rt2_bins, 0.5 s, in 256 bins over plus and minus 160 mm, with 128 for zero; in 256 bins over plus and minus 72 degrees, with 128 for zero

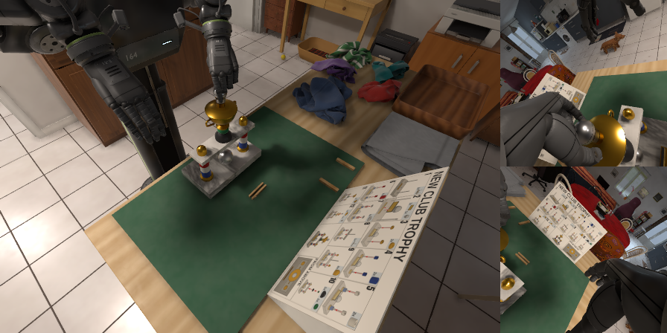R 402 -199 355, -7 -2 -100, 100 4 -7, 81, tips 13 -13 102, 18 92 103, 3 92 104, -11 92 101, -23 89 85. L 399 1 315, -2 2 -100, -82 58 3, 27, tips 13 -12 105, 12 -66 105, 5 -37 62, -8 -34 55, -18 -33 50. Base. Camera 777 -321 657, -39 47 -79, 74 67 3

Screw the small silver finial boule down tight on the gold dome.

0 128 128 128 128 128 128 0 128 128 128 128 128 128 128 128 128 128 128 128 128 128 128 128 128 129 128 128 207 170 128 128 128 128 128 128 128 128 128 128 128 128 128 128 128 128 128 128
